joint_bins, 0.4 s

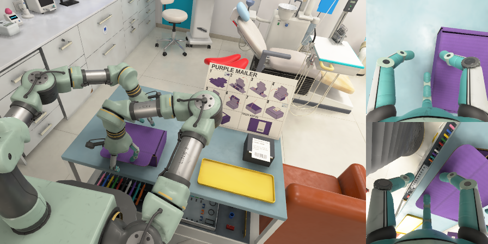R joints 112 17 -101 122 -101 91 -104, 358 -26 98, 0 0 -100, 100 -3 0, 60, tips 0 -38 146, 33 19 147, -33 19 146. L joints 104 7 -107 65 -80 73 -115, 601 -66 104, 6 -38 -92, -83 -53 17, 60, tips 0 38 147, 33 -19 147, -33 -19 147. Torso joints 324. Base. Camera -115 -286 809, 72 7 -69, 18 -98 9

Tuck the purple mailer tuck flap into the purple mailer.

128 128 128 128 128 128 128 109 128 128 128 128 128 128 128 128 128 123 133 128 139 125 118 137 107 128 128 128 128 128 128 128 128 128 128 128 128 128
